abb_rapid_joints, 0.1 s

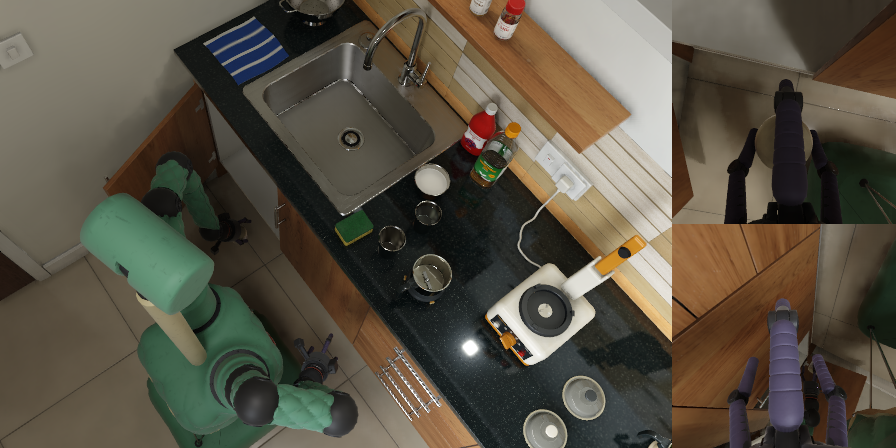R joints 46 -1 84 102 131 42 -125, 314 -163 552, 61 35 -71, -61 -35 -71, 84. L joints 57 45 46 88 -20 -38 -2, 350 401 381, 49 9 -86, 58 -77 25, 72. Torso joints 28. Camera -5 -418 2508, 28 27 -92, 80 -60 7
T_ROB_R: MoveAbsJ [46.0,-1.1,84.5,102.1,130.6,41.8,-125.4], vmax, fine, tool0;
T_ROB_R: g_MoveTo 83.9;
T_ROB_L: MoveAbsJ [56.9,45.5,45.9,87.7,-19.9,-37.8,-2.1], vmax, fine, tool0;
T_ROB_L: g_MoveTo 72.2;
Set_torso [28.0];

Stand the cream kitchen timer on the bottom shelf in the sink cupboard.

T_ROB_R: MoveAbsJ [46.4,-0.3,84.9,101.1,130.5,42.0,-125.7], vmax, fine, tool0;
T_ROB_L: MoveAbsJ [56.8,44.1,49.9,83.7,-20.3,-36.5,-1.4], vmax, fine, tool0;
T_ROB_L: g_MoveTo 62.8;
Set_torso [31.7];
